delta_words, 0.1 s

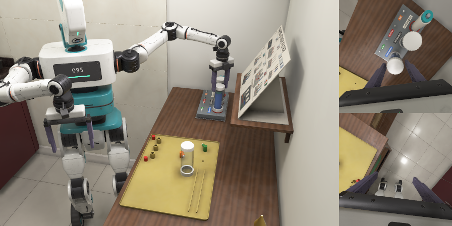R -375 733 947, 0 100 0, -99 0 -17, 128. L 266 802 1553, -1 100 1, 88 0 47, 69. Base. Camera 985, -1 53 85, 100 1 0

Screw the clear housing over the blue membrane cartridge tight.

R right 0 L right 0 cw 15 close 17 B500500500
